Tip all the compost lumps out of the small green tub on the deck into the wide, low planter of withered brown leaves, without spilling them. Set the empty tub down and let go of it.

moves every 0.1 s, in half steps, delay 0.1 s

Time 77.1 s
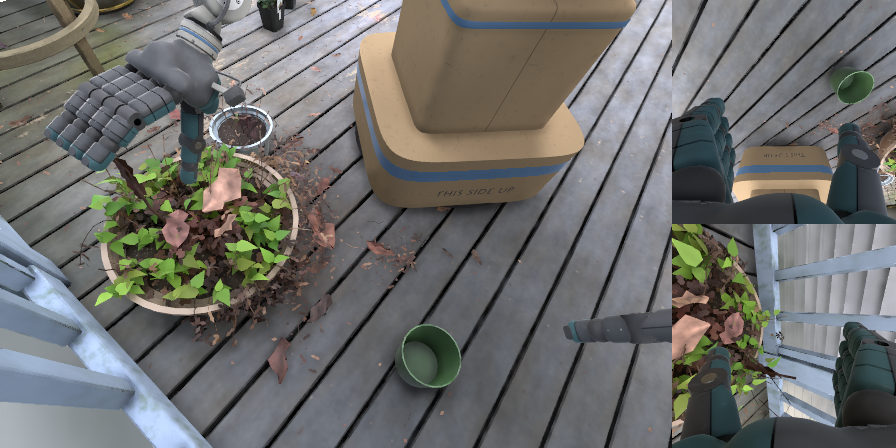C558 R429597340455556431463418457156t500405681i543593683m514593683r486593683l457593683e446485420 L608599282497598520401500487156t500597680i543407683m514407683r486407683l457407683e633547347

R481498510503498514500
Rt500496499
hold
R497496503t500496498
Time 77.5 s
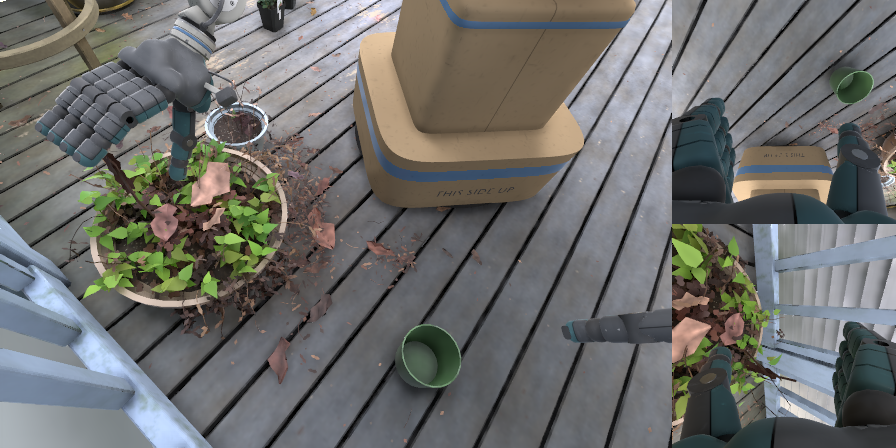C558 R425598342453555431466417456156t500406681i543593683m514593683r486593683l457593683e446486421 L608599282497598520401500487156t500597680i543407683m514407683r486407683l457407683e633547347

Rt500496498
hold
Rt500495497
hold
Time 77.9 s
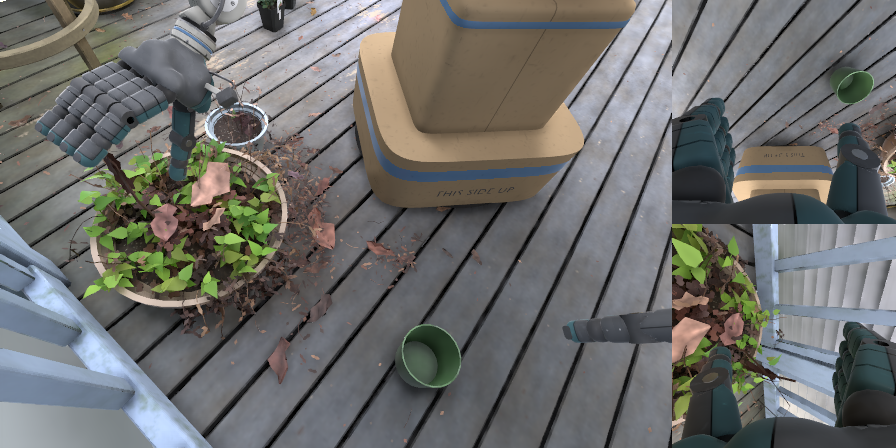C558 R426598342453555431467417456156t500406681i543593683m514593683r486593683l457593683e446486422 L608599282497598520401500487156t500597680i543407683m514407683r486407683l457407683e633547347

Rt500494497
hold
hold
Rt500495498
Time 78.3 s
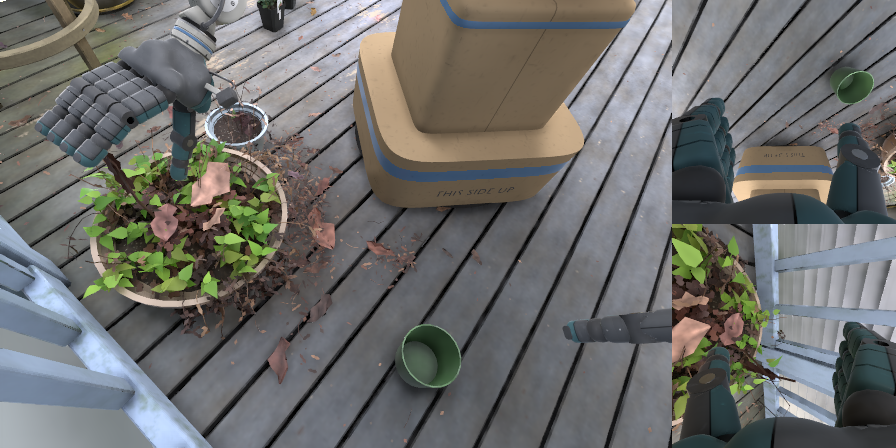C558 R426598342453555431467417456156t500403680i543593683m514593683r486593683l457593683e446486422 L608599282497598520401500487156t500597680i543407683m514407683r486407683l457407683e633547347

hold
hold
Rt500497498
Rt500498499
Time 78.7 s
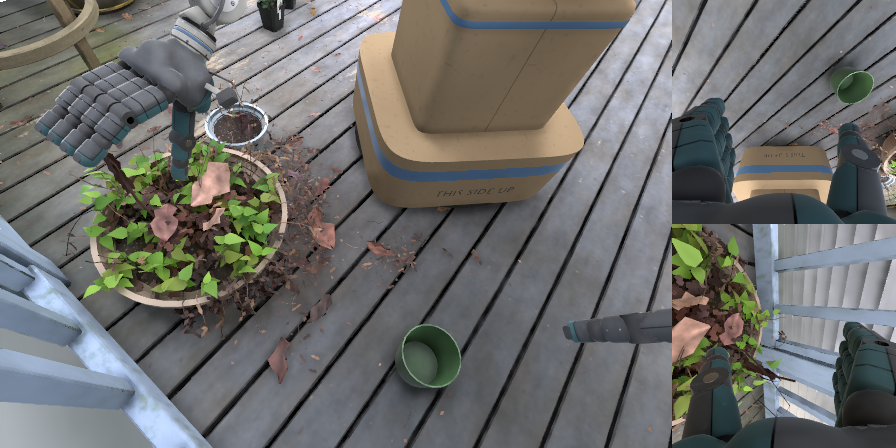C558 R426598342453555431467417456156t500402680i543593683m514593683r486593683l457593683e446486422 L608599282497598520401500487156t500597680i543407683m514407683r486407683l457407683e633547347

hold
hold
Rt500498499
hold
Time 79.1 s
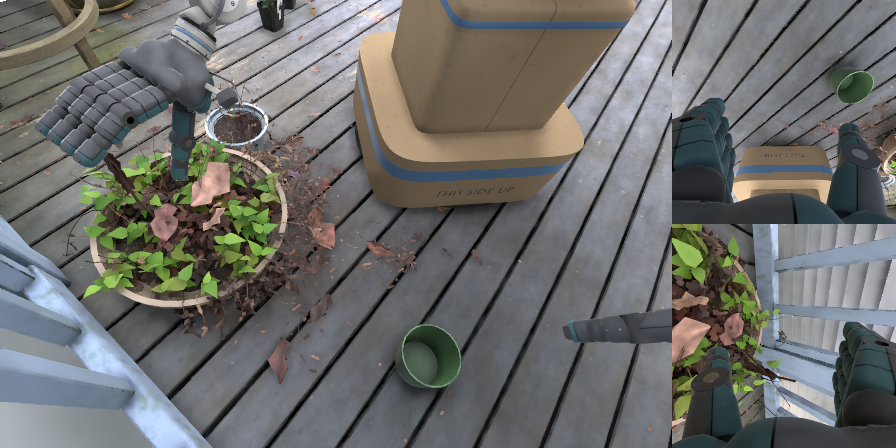C558 R426598342453555431467417456156t500402680i543593683m514593683r486593683l457593683e446486422 L608599282497598520401500487156t500597680i543407683m514407683r486407683l457407683e633547347

Rt500499499
hold
hold
hold
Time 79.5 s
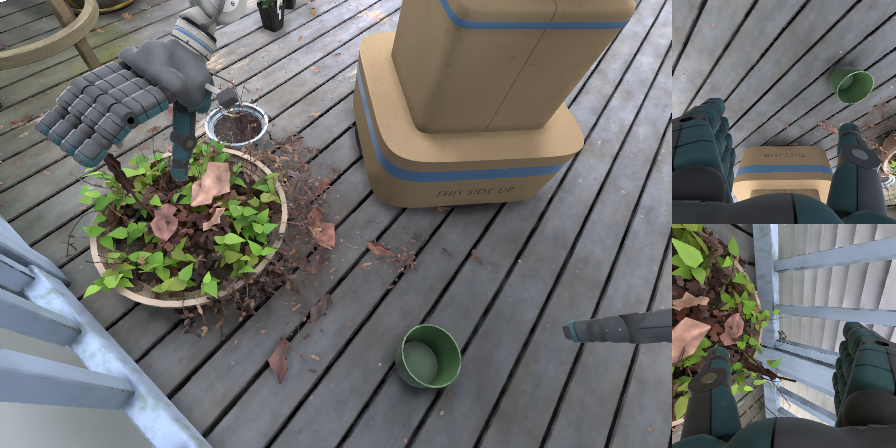C558 R426598342453555431466417456156t500403680i543593683m514593683r486593683l457593683e446486422 L608599282497598520401500487156t500597680i543407683m514407683r486407683l457407683e633547347

Rt500499499
hold
hold
hold
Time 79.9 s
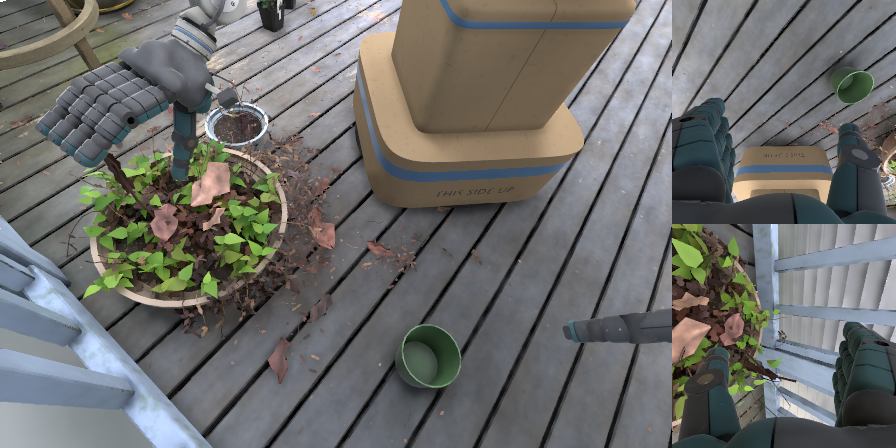C558 R426598342453555431466417456156t500403680i543593683m514593683r486593683l457593683e446486422 L608599282497598520401500487156t500597680i543407683m514407683r486407683l457407683e633547347

hold
Rt500500501
hold
hold
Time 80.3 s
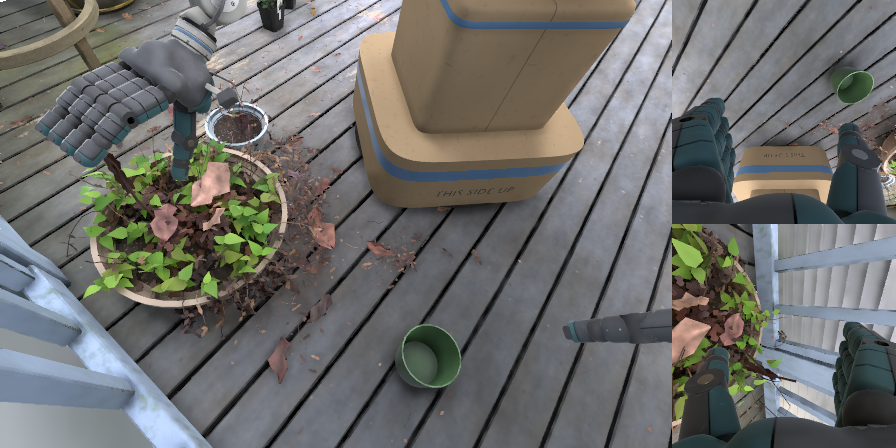C558 R426598342453555431467417456156t500403680i543593683m514593683r486593683l457593683e446486422 L608599282497598520401500487156t500597680i543407683m514407683r486407683l457407683e633547347

hold
hold
hold
hold
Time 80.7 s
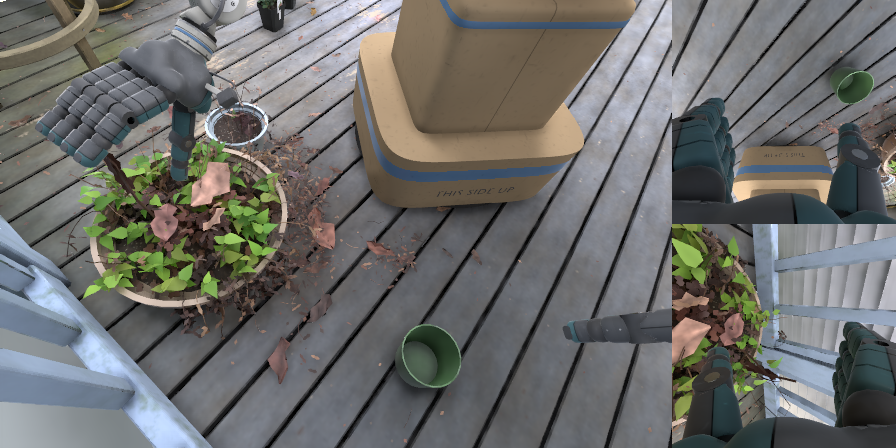C558 R426598342453555431466417456156t500403680i543593683m514593683r486593683l457593683e446486422 L608599282497598520401500487156t500597680i543407683m514407683r486407683l457407683e633547347

hold
hold
Rt500500499
hold
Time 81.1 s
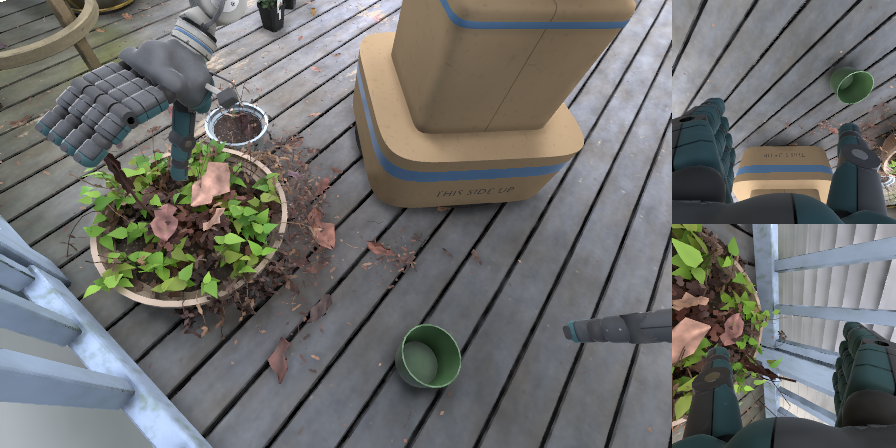C558 R426598342453555431466417456156t500403680i543593683m514593683r486593683l457593683e446486422 L608599282497598520401500487156t500597680i543407683m514407683r486407683l457407683e633547347

hold
hold
hold
hold
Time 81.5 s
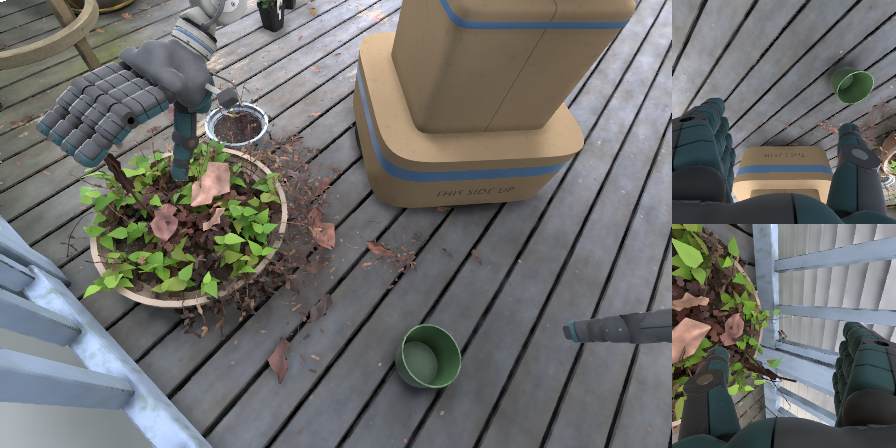C558 R426598342453555431466417456156t500403680i543593683m514593683r486593683l457593683e446487422 L608599282497598520401500487156t500597680i543407683m514407683r486407683l457407683e633547347

hold
Rt500501501
hold
hold
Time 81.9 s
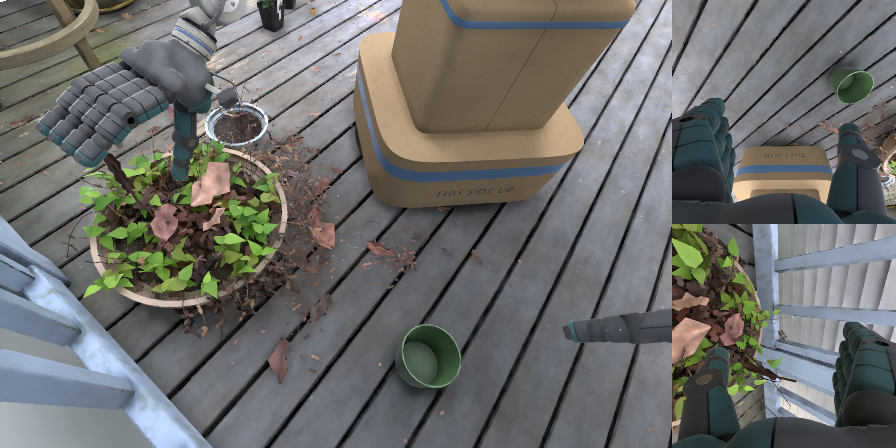C558 R426598342453555431466417456156t500403680i543593683m514593683r486593683l457593683e446487422 L608599282497598520401500487156t500597680i543407683m514407683r486407683l457407683e633547347

hold
hold
hold
hold
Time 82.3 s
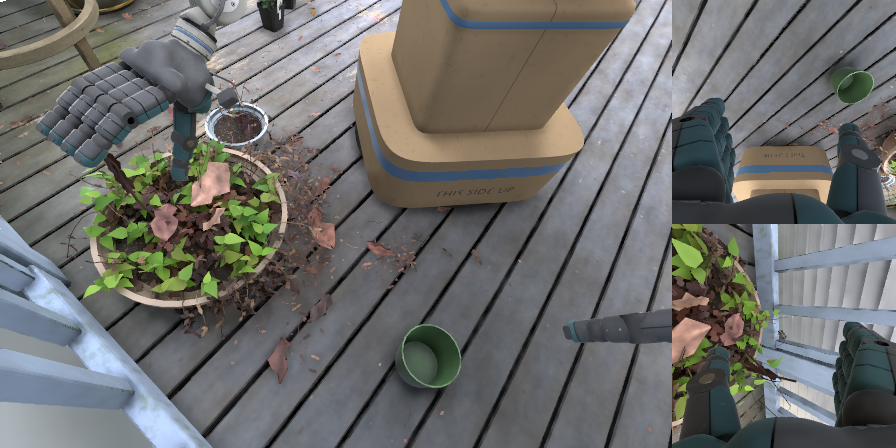C558 R426598342453555431466417456156t500404680i543593683m514593683r486593683l457593683e446487422 L608599282497598520401500487156t500597680i543407683m514407683r486407683l457407683e633547347

hold
hold
hold
Rt500501501
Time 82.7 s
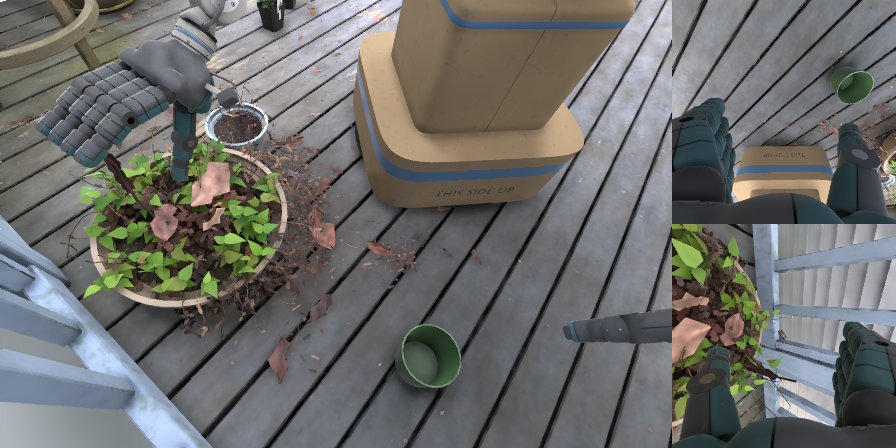C558 R426598342453555431466417456156t500404680i543593683m514593683r486593683l457593683e446487422 L608599282497598520401500487156t500597680i543407683m514407683r486407683l457407683e633547347

hold
hold
hold
hold
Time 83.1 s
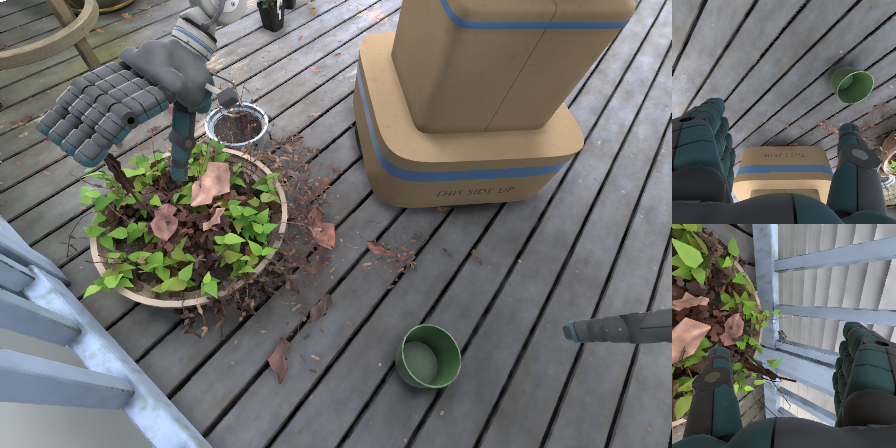C558 R426598342453555431466417456156t500404681i543593683m514593683r486593683l457593683e446487422 L608599282497598520401500487156t500597680i543407683m514407683r486407683l457407683e633547347

hold
hold
hold
hold
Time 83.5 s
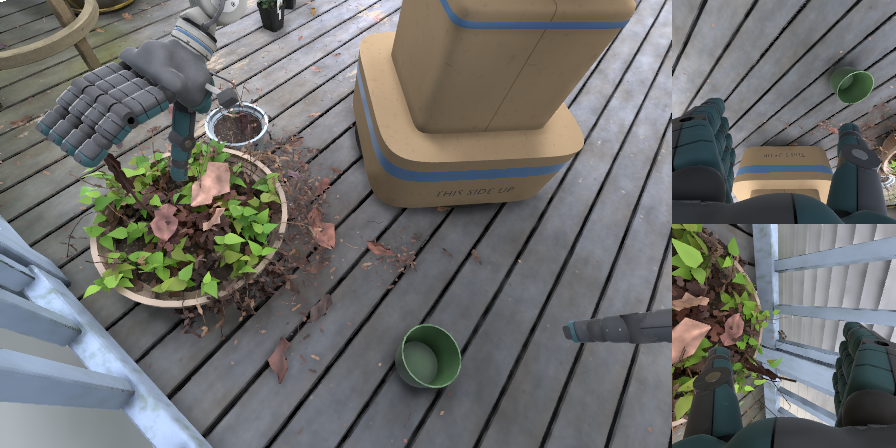C558 R426598342453555431466417456156t500404681i543593683m514593683r486593683l457593683e446487422 L608599282497598520401500487156t500597680i543407683m514407683r486407683l457407683e633547347

Rt500500499
hold
hold
hold
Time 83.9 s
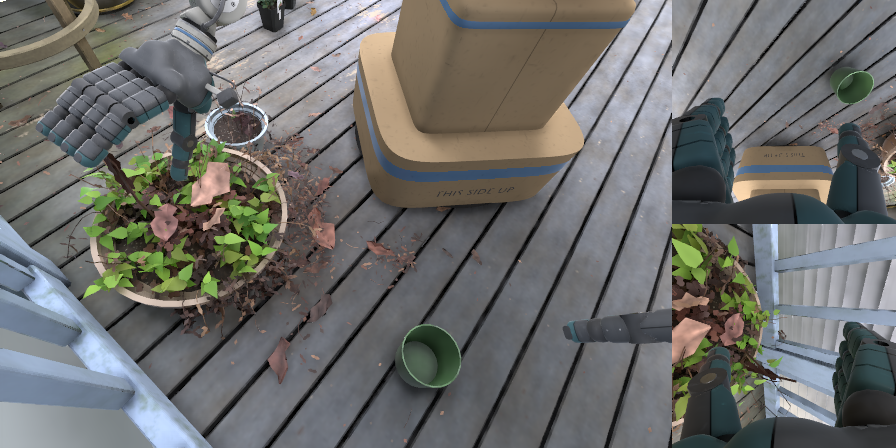C558 R426598342453555431466417456156t500404680i543593683m514593683r486593683l457593683e446487422 L608599282497598520401500487156t500597680i543407683m514407683r486407683l457407683e633547347

hold
hold
hold
hold
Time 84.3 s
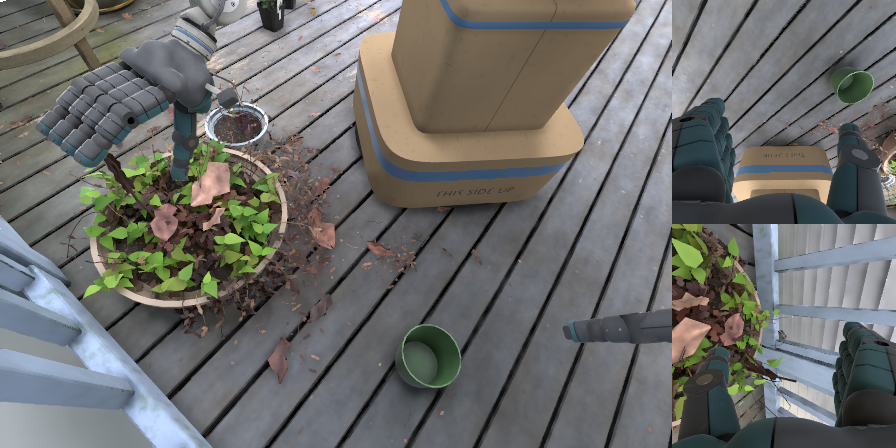C558 R426598342453555431466417456156t500404680i543593683m514593683r486593683l457593683e446487422 L608599282497598520401500487156t500597680i543407683m514407683r486407683l457407683e633547347

hold
hold
Rt500500501
hold
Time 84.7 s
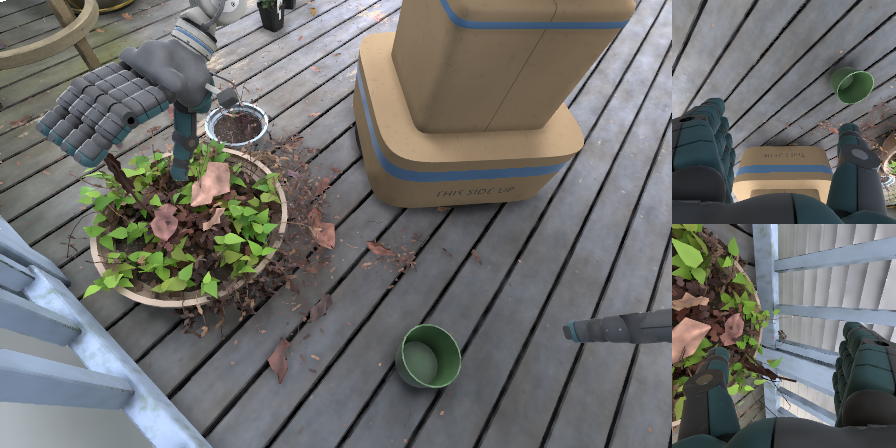C558 R426598342453555431466417456156t500404680i543593683m514593683r486593683l457593683e446487422 L608599282497598520401500487156t500597680i543407683m514407683r486407683l457407683e633547347

hold
hold
hold
hold
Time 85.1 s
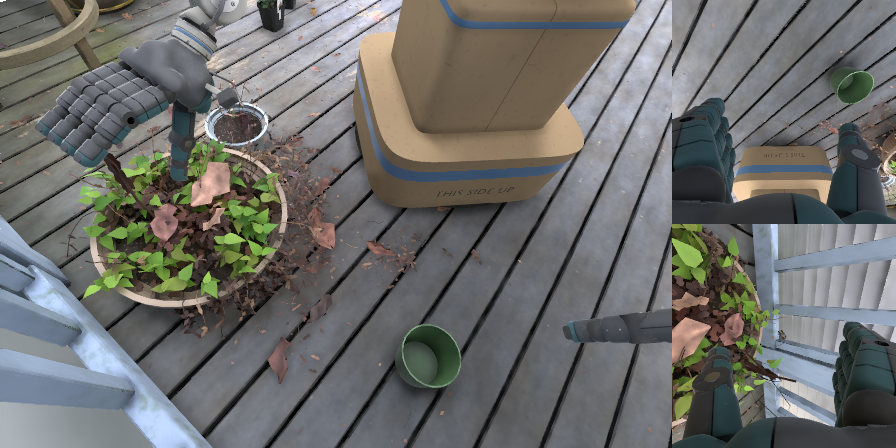C558 R426598342453555431467417456156t500404681i543593683m514593683r486593683l457593683e446487422 L608599282497598520401500487156t500597680i543407683m514407683r486407683l457407683e633547347

Rt500499499
hold
hold
hold
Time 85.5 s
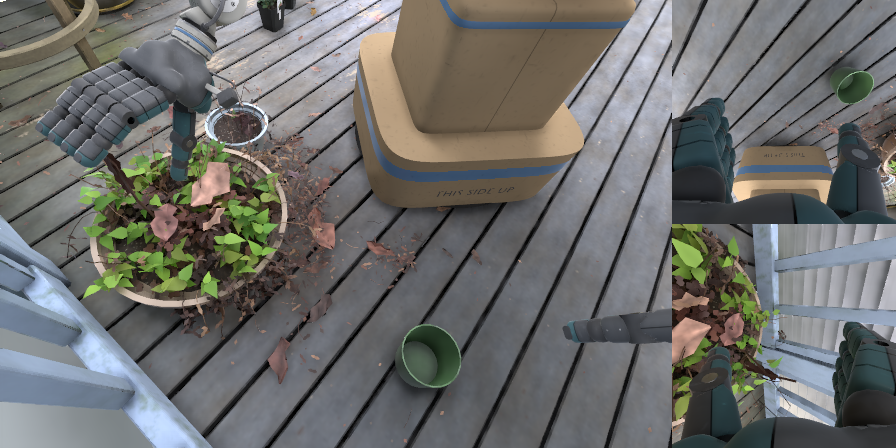C558 R426598342453555431467417456156t500404681i543593683m514593683r486593683l457593683e446487422 L608599282497598520401500487156t500597680i543407683m514407683r486407683l457407683e633547347

hold
hold
hold
Rt500499500
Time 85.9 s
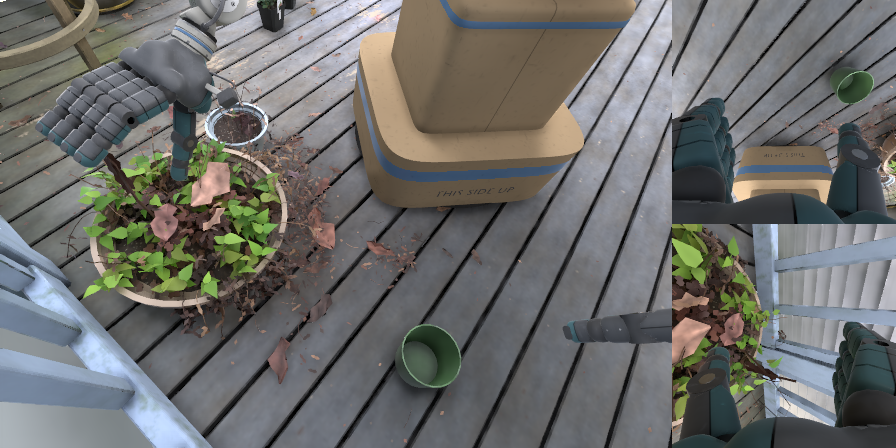C558 R426598342453555431466417456156t500404680i543593683m514593683r486593683l457593683e446487422 L608599282497598520401500487156t500597680i543407683m514407683r486407683l457407683e633547347

hold
hold
hold
hold
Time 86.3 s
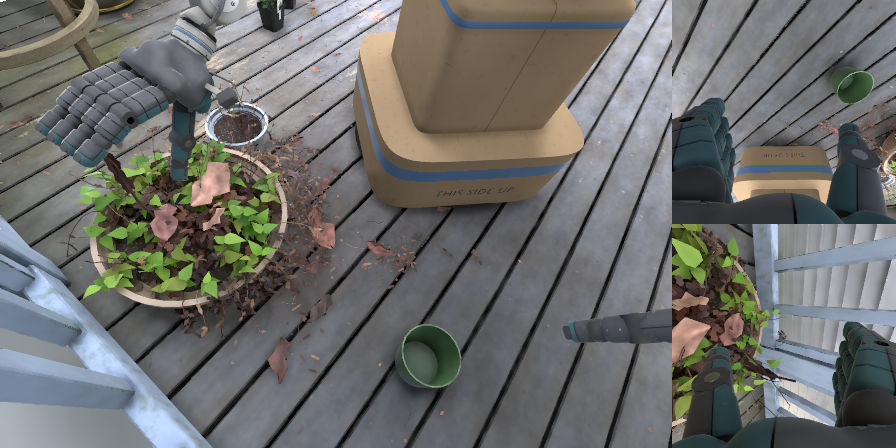C558 R426598342453555431467417456156t500404681i543593683m514593683r486593683l457593683e446486422 L608599282497598520401500487156t500597680i543407683m514407683r486407683l457407683e633547347

Rt500499499
hold
hold
hold
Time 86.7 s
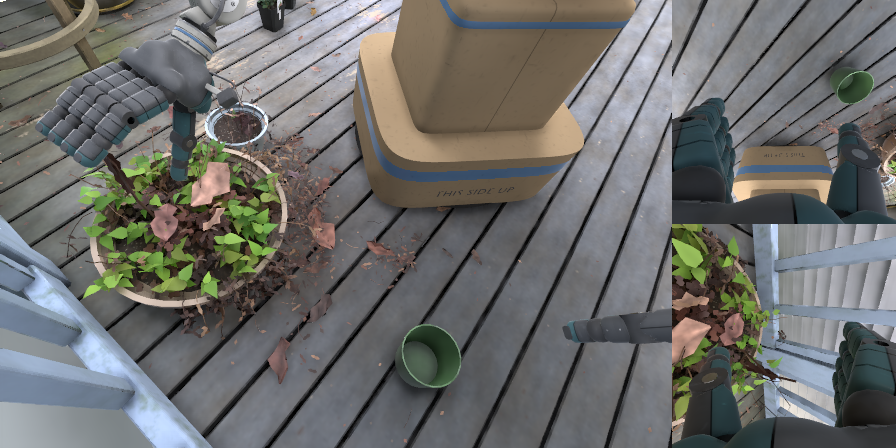C558 R426598342453555431467417456156t500404680i543593683m514593683r486593683l457593683e446486422 L608599282497598520401500487156t500597680i543407683m514407683r486407683l457407683e633547347

hold
hold
hold
hold
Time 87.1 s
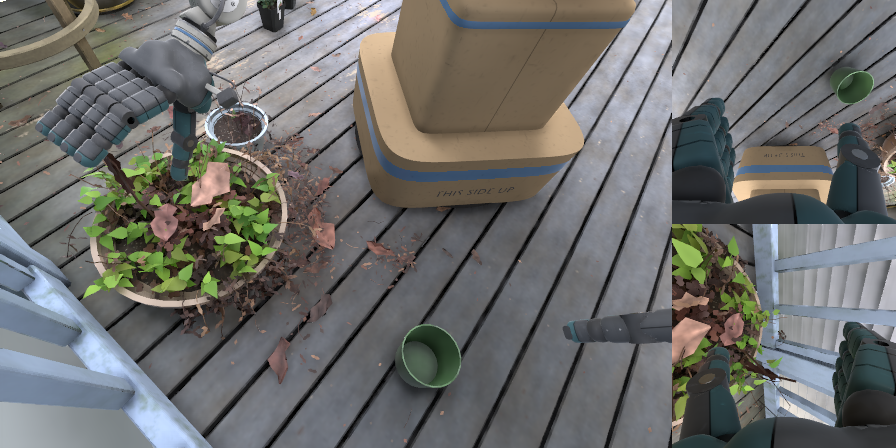C558 R426598342453555431467417456156t500404680i543593683m514593683r486593683l457593683e446487422 L608599282497598520401500487156t500597680i543407683m514407683r486407683l457407683e633547347

hold
hold
hold
hold
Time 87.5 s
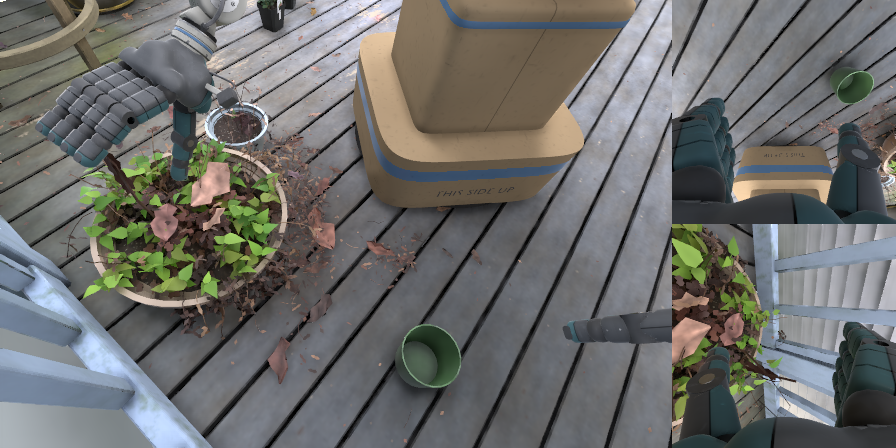C558 R426598342453555431467417456156t500404680i543593683m514593683r486593683l457593683e446487422 L608599282497598520401500487156t500597680i543407683m514407683r486407683l457407683e633547347

hold
hold
hold
hold
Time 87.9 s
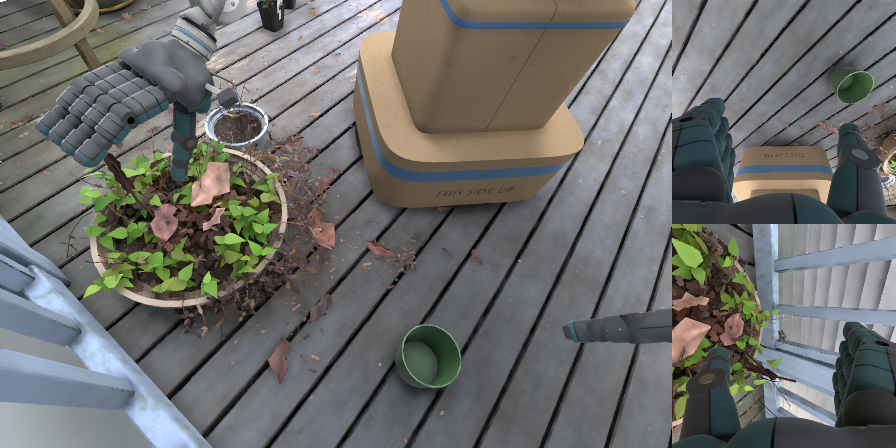C558 R426598342453555431467417456156t500404680i543593683m514593683r486593683l457593683e446487422 L608599282497598520401500487156t500597680i543407683m514407683r486407683l457407683e633547347

hold
hold
hold
hold
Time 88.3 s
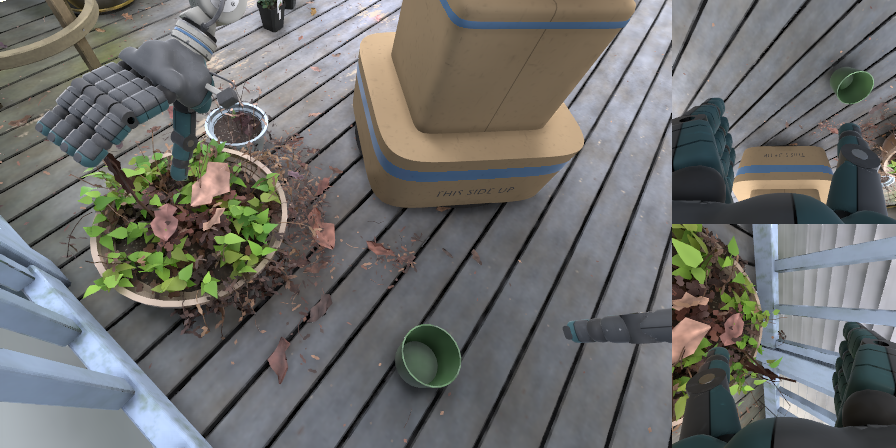C558 R426598342453555431467417456156t500404680i543593683m514593683r486593683l457593683e446486422 L608599282497598520401500487156t500597680i543407683m514407683r486407683l457407683e633547347

hold
hold
hold
hold
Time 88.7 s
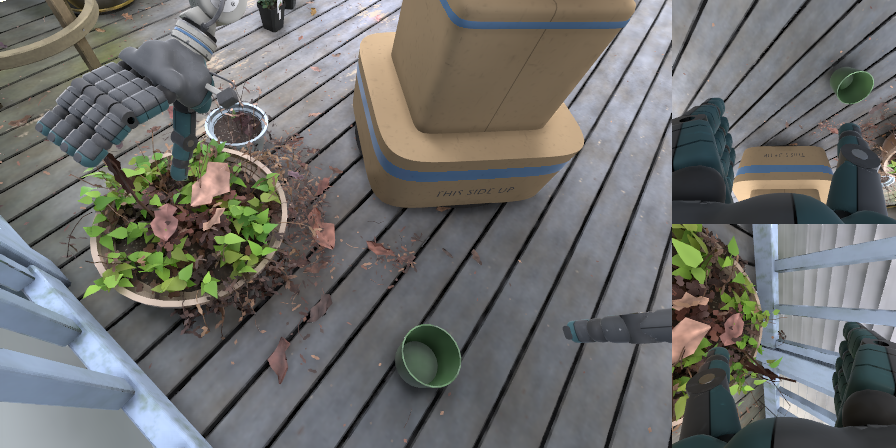C558 R426598342453555431467417456156t500404680i543593683m514593683r486593683l457593683e446486422 L608599282497598520401500487156t500597680i543407683m514407683r486407683l457407683e633547347

hold
hold
hold
hold
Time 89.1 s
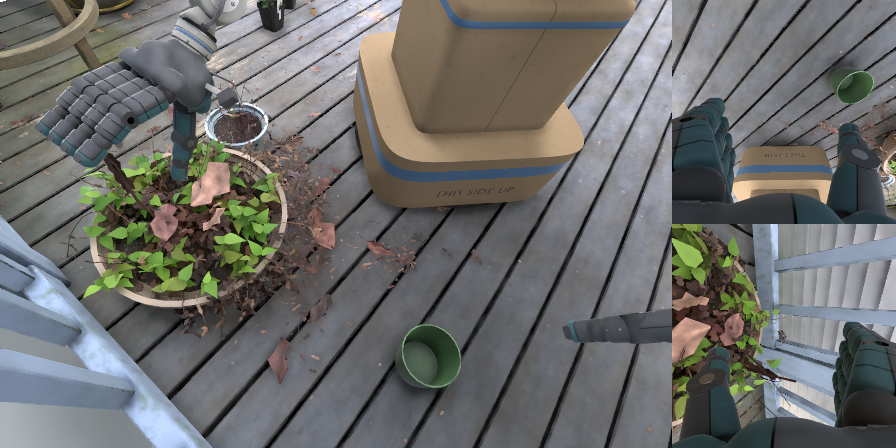C558 R426598342453555431467417456156t500404680i543593683m514593683r486593683l457593683e446486422 L608599282497598520401500487156t500597680i543407683m514407683r486407683l457407683e633547347

hold
hold
hold
hold
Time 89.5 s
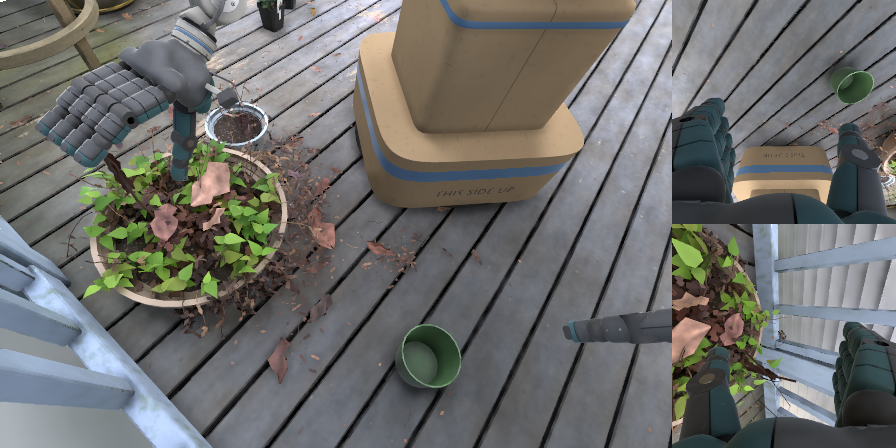C558 R426598342453555431467417456156t500404680i543593683m514593683r486593683l457593683e446486422 L608599282497598520401500487156t500597680i543407683m514407683r486407683l457407683e633547347

hold
hold
hold
Rt500499500
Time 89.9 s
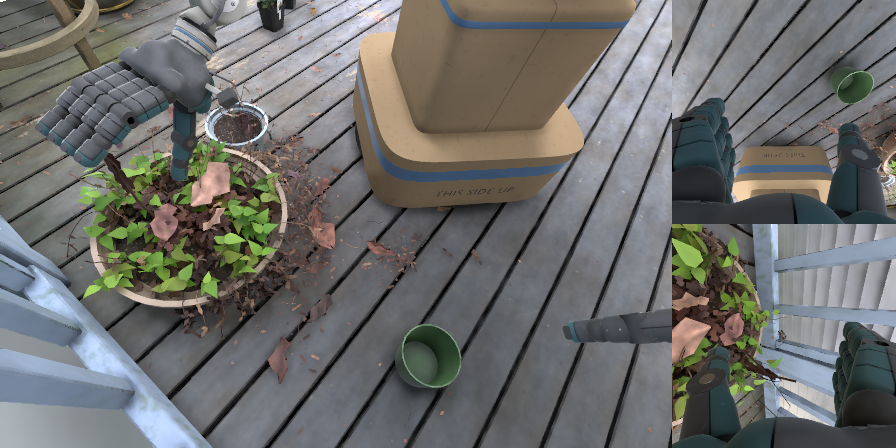C558 R426598342453555431467417456156t500404680i543593683m514593683r486593683l457593683e446486422 L608599282497598520401500487156t500597680i543407683m514407683r486407683l457407683e633547347

hold
Rt500500501
hold
R497494503
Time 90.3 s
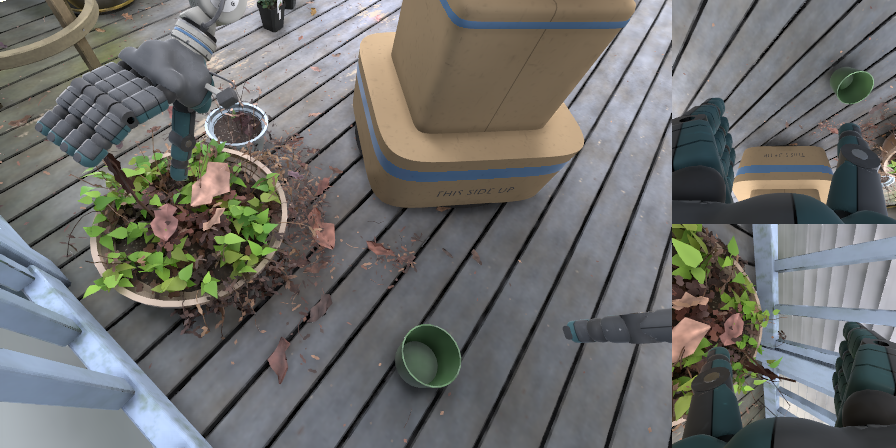C558 R426598342453555431467417456156t500404681i543593683m514593683r486593683l457593683e446486422 L608599282497598520401500487156t500597680i543407683m514407683r486407683l457407683e633547347

R504488502501498507500
R512480498500498511500
R524472495500498515500
R536466491500498515500
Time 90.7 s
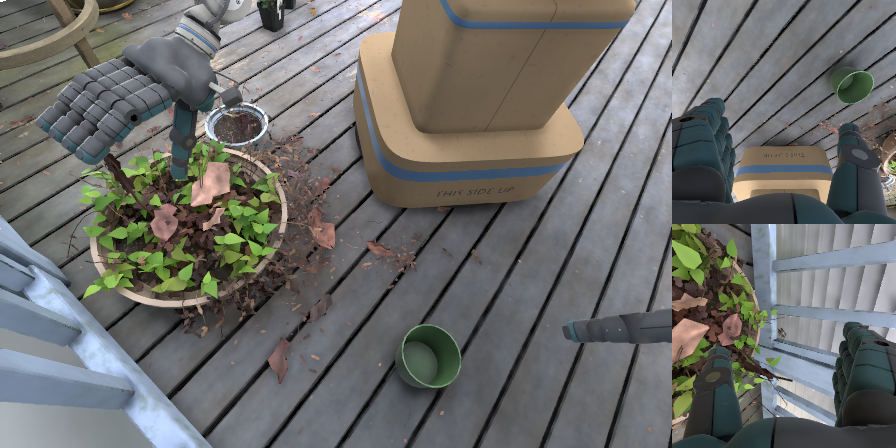C558 R427595341451553431470415456156t500404681i543593683m514593683r486593683l457593683e446486422 L608599282497598520401500487156t500597680i543407683m514407683r486407683l457407683e633547347

R544458488500498517500
R547454487499498519500
R548448487496500520500
R549442490496500520500
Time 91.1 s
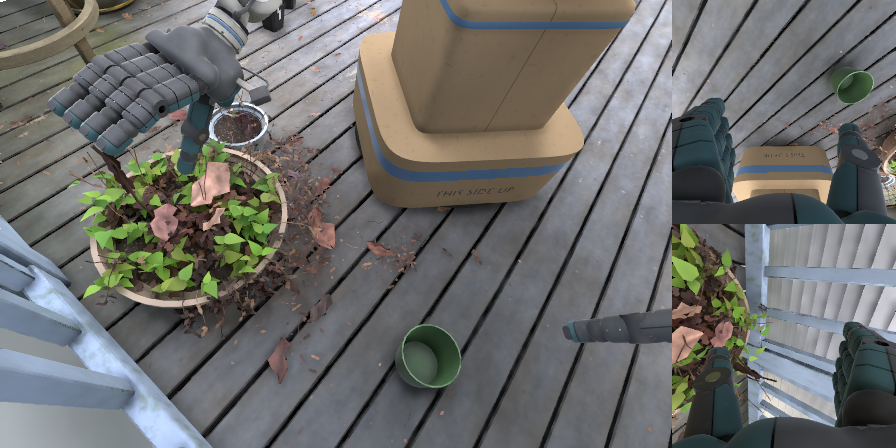C558 R437587339445546430481412457156t500404681i543593683m514593683r486593683l457593683e446487422 L608599282497598520401500487156t500597680i543407683m514407683r486407683l457407683e633547347

R546438493496498520500
R540438497495498522500
R530448499497500518500
R521460502497500514500
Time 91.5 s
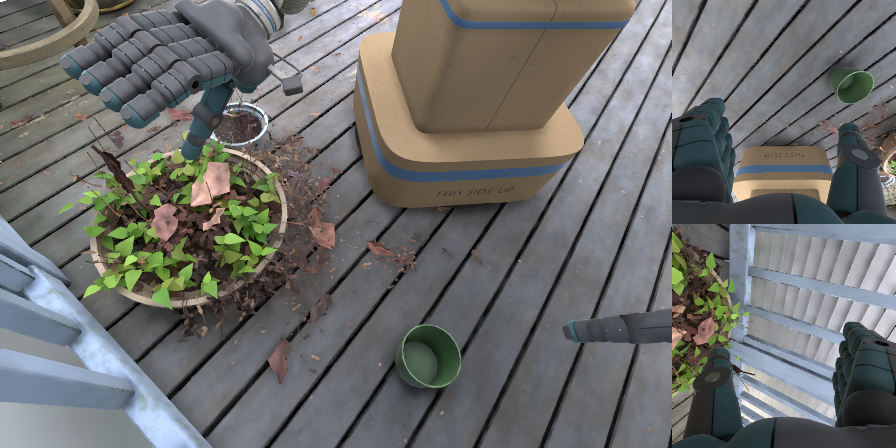C558 R446575338439536429495409459156t500404681i543593683m514593683r486593683l457593683e447491425 L608599282497598520401500487156t500597680i543407683m514407683r486407683l457407683e633547347

R511476500
R502490501498500504500
hold
hold
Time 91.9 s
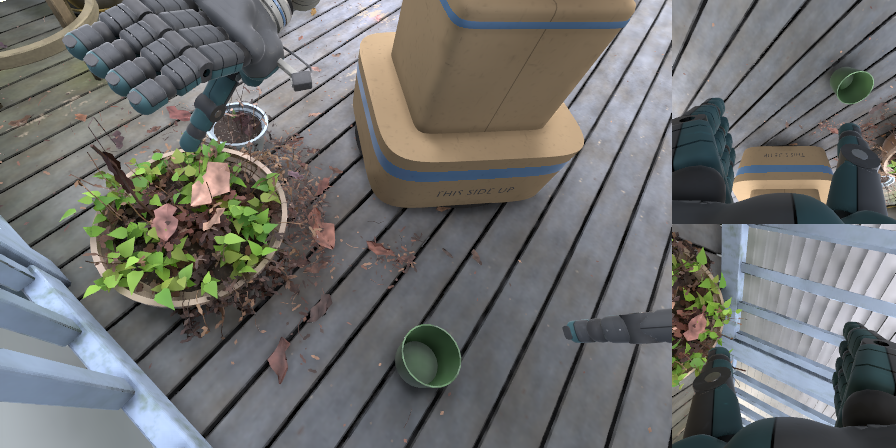C558 R448571338437532429500409459156t500404681i543593683m514593683r486593683l457593683e448493428 L608599282497598520401500487156t500597680i543407683m514407683r486407683l457407683e633547347

hold
hold
hold
hold
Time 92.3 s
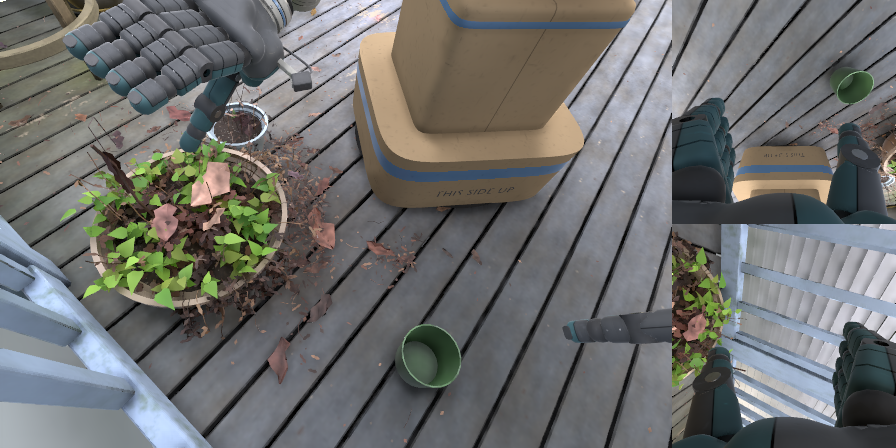C558 R448571338437532429500409459156t500404681i543593683m514593683r486593683l457593683e448494428 L608599282497598520401500487156t500597680i543407683m514407683r486407683l457407683e633547347

hold
hold
hold
hold
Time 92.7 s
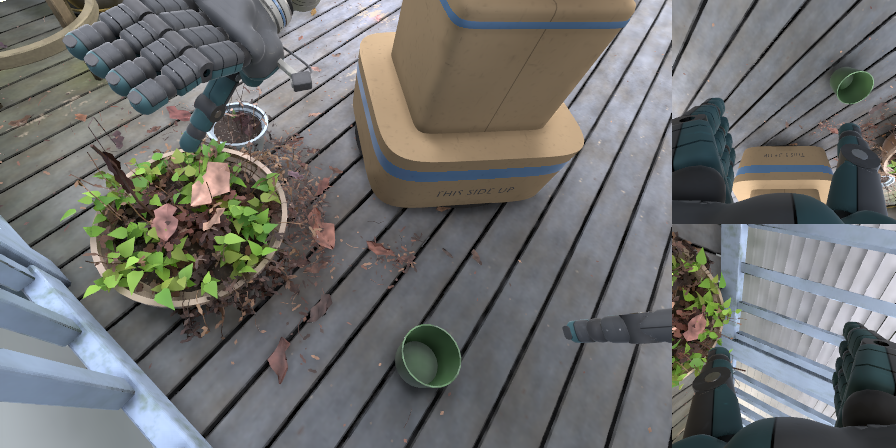C558 R448571338437532429500409459156t500404681i543593683m514593683r486593683l457593683e448494428 L608599282497598520401500487156t500597680i543407683m514407683r486407683l457407683e633547347

hold
hold
hold
hold
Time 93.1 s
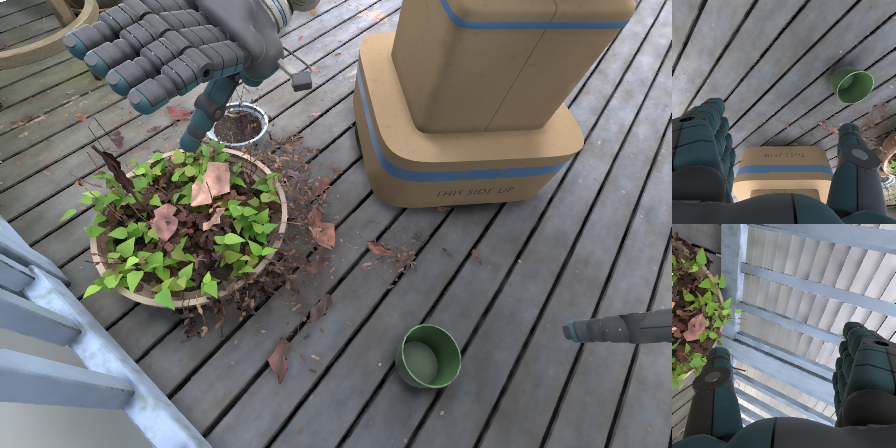C558 R448571338437532429500409459156t500404681i543593683m514593683r486593683l457593683e448494428 L608599282497598520401500487156t500597680i543407683m514407683r486407683l457407683e633547347

hold
hold
hold
hold
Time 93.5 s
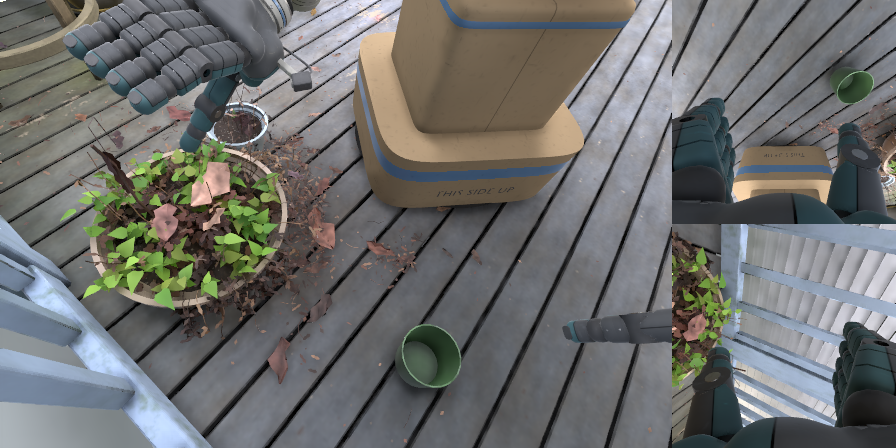C558 R448571338437532429500409459156t500404681i543593683m514593683r486593683l457593683e448494428 L608599282497598520401500487156t500597680i543407683m514407683r486407683l457407683e633547347

hold
hold
hold
hold
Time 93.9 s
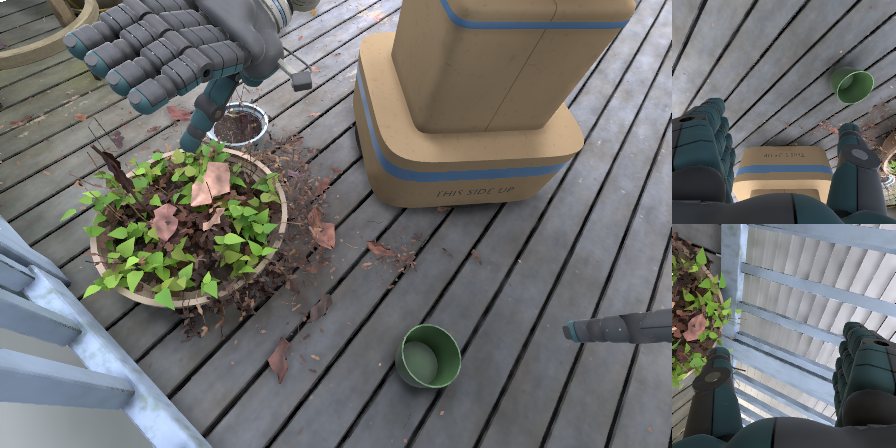C558 R448571338437532429500409459156t500404681i543593683m514593683r486593683l457593683e448494428 L608599282497598520401500487156t500597680i543407683m514407683r486407683l457407683e633547347

hold
hold
hold
hold
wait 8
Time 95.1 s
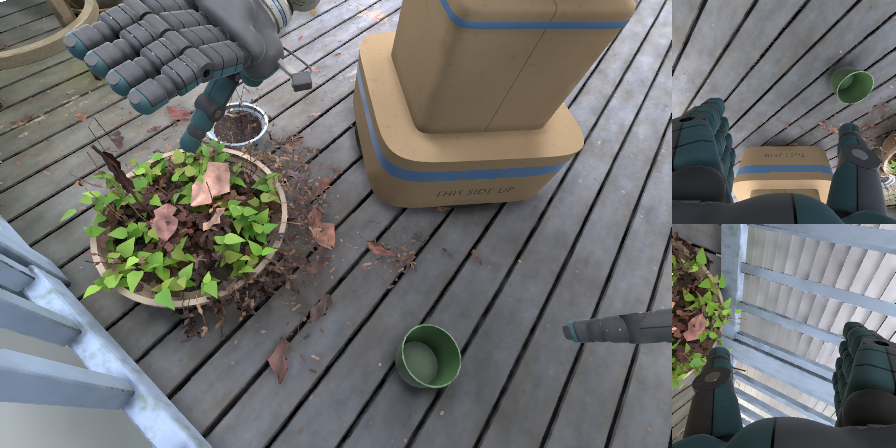C558 R448571338437532429500409459156t500404681i543593683m514593683r486593683l457593683e448494428 L608599282497598520401500487156t500597680i543407683m514407683r486407683l457407683e633547347

hold
hold
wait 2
R508486497497498501500
R515478489494496504500
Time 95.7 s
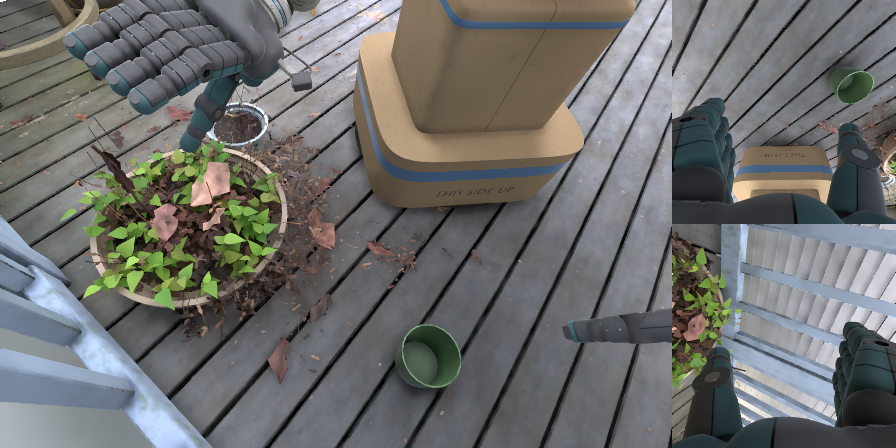C558 R448571338437532429500409459156t500404681i543593683m514593683r486593683l457593683e448494428 L608599282497598520401500487156t500597680i543407683m514407683r486407683l457407683e633547347

R524470479493494506500
R531464467491492507500
R540464454488490508500
R549466444487488510500
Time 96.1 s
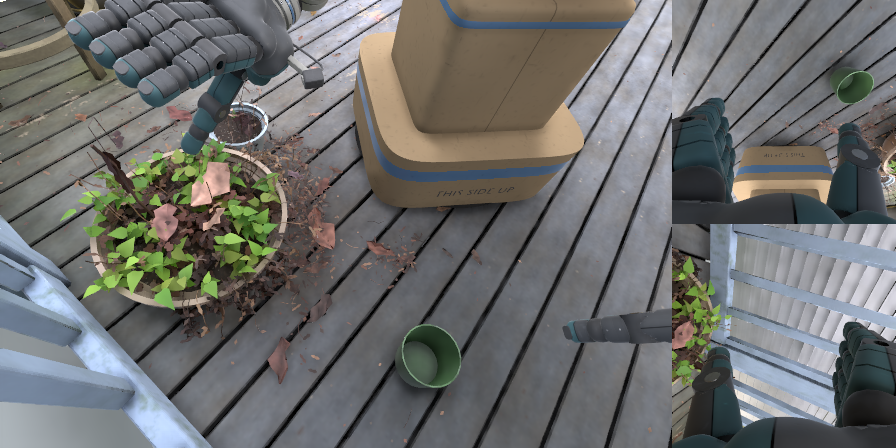C558 R453566333439526425505407464156t500404681i543593683m514593683r486593683l457593683e448497429 L608599282497598520401500487156t500597680i543407683m514407683r486407683l457407683e633547347

R556472432487488510500
R561478425485488509500
R554484431488488508500
R546490441491490507500
